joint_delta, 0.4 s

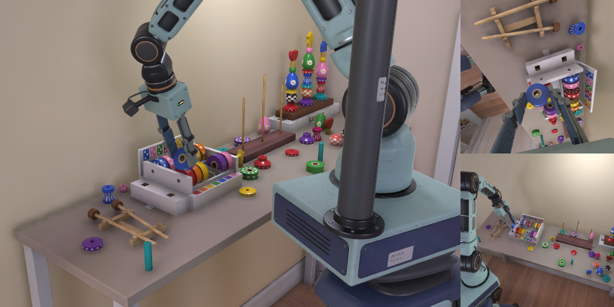R joints -33 29 4 110 -30 47 128, 453 186 147, 17 -29 -94, 94 34 6, 51. Torso joints 379. Base. Camera -613 630 591, 82 -44 -36, -47 -88 1

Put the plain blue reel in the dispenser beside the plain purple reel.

R449564435456373588558494 B500500500
